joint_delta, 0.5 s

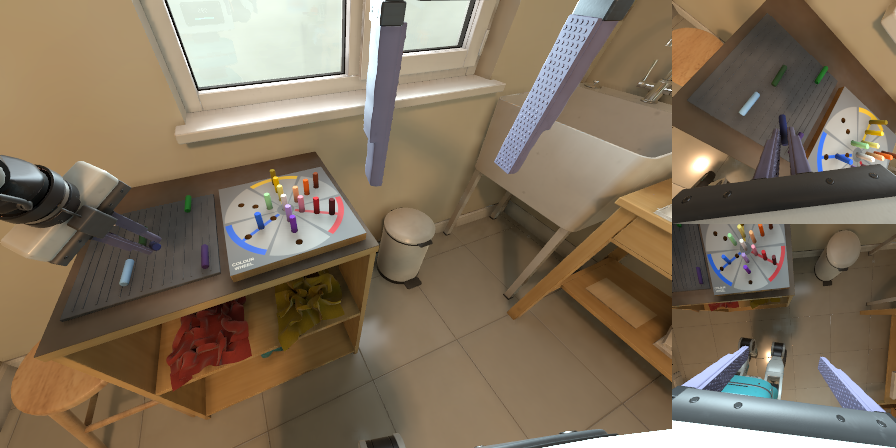R joints 148 35 -108 102 -42 98 -117, 342 -147 324, 0 0 -100, 0 -100 0, 128. L joints 97 67 -92 117 -102 75 -70, 499 292 100, 40 -5 -91, 77 -52 37, 13. Torso joints 261. Base. Camera 150 -12 452, 70 -10 -71, -15 -99 0

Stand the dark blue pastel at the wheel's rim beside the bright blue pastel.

R500500501498501502499500 L399419551342728305824496 T499 B500500500
